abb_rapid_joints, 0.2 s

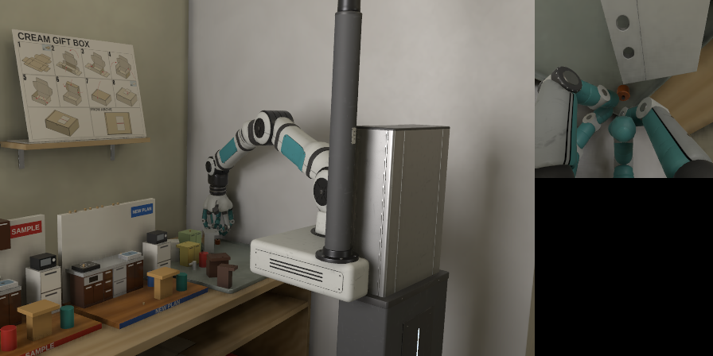R joints 18 62 56 -5 55 -4, 758 -240 52, 9 -10 -99, 98 -18 11, 28, tips 0 -23 133, -13 4 121, 13 18 146, 12 -17 93, -21 -7 147. Torso joints 636. Base. Camera -687 1110 534, 66 -74 -14, -74 -67 3
MoveAbsJ [17.7,61.8,55.9,-4.6,55.3,-4.4], vmax, fine, tool0;
g_MoveTo 27.6;
Set_thumb [0.0,-22.7,132.9];
Set_index [-13.2,4.3,120.9];
Set_middle [13.0,17.8,146.4];
Set_ring [11.9,-16.9,92.5];
Set_little [-21.3,-6.9,146.8];
Set_torso [636.3];
Set_base [0.0,0.0,0.0];

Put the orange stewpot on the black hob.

MoveAbsJ [17.7,62.9,56.0,-4.7,54.1,-4.3], vmax, fine, tool0;
g_MoveTo 27.8;
Set_thumb [0.0,-22.8,133.0];
Set_index [-15.0,5.0,119.2];
Set_middle [12.5,17.1,146.1];
Set_ring [11.9,-16.7,93.3];
Set_little [-21.4,-6.9,147.0];
Set_base [0.1,0.0,0.0];
